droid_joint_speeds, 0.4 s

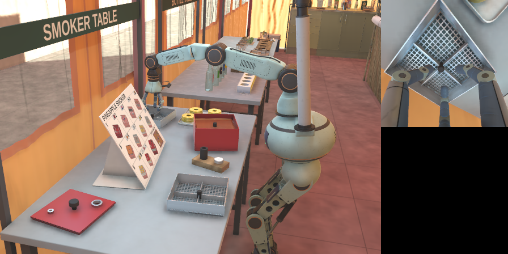R joints 6 63 36 1 73 -102, 677 -65 78, 0 1 -100, -11 99 1, 51, tips 0 -33 147, 29 17 147, -29 17 146. Torso joints 270. Base. Camera 34 1913 785, 20 -91 -37, -97 -22 2

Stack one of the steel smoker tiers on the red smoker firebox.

[0.00, 0.03, -0.06, 0.00, 0.03, 0.01, 0.64, 0.000, 0.000, 0.000, 0.000, 0.000, 0.000, 0.000, 0.000, 0.000, 0.000, 0.000, 0.000, 0.000]
